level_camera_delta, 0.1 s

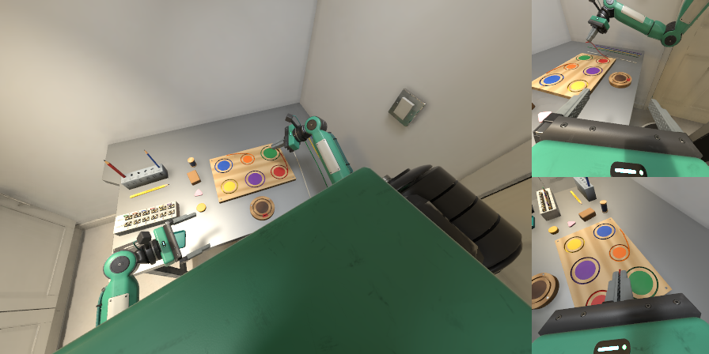R 40 611 570, -75 65 11, 7 -9 99, 2. L -225 601 175, 78 32 53, 52 12 -84, 110. Base. Camera 1544, 0 84 55, 100 0 0

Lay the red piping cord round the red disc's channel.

R475520492498501498501 L500500500500500500500 B500500500
